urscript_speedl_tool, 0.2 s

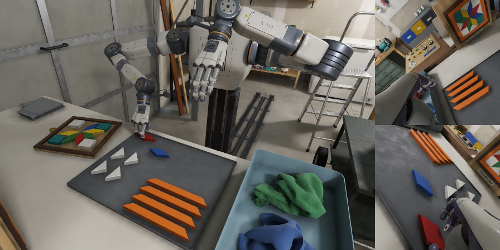R -178 578 866, 0 100 0, -9 0 -100, 30, tips 16 15 107, 16 78 108, 6 43 74, -9 40 66, -21 39 59. L 51 249 620, 0 100 0, 45 0 89, 96, tips 15 12 123, 21 -106 124, 4 -106 125, -13 -107 122, -28 -104 102. Base. Camera 608, 1 52 86, 100 -3 0

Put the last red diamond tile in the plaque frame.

speedl(in_tool([-0.001, 0.000, 0.040, 0.00, 0.00, 0.00]), a=5) # right
rq_move(175) # right
set_thumb([0.000, 0.000, 0.000]) # right
set_index([0.000, 0.000, 0.000]) # right
set_middle([0.000, 0.000, 0.000]) # right
set_ring([0.000, 0.000, 0.000]) # right
set_little([0.000, 0.000, 0.000]) # right
speedl(in_tool([0.000, 0.000, 0.000, 0.00, 0.00, 0.00]), a=5) # left
rq_move(0) # left
set_thumb([0.000, 0.000, 0.000]) # left
set_index([0.000, 0.000, 0.000]) # left
set_middle([0.000, 0.000, 0.000]) # left
set_ring([0.000, 0.000, 0.000]) # left
set_little([0.000, 0.000, 0.000]) # left
set_base([0.000, 0.000, 0.00])
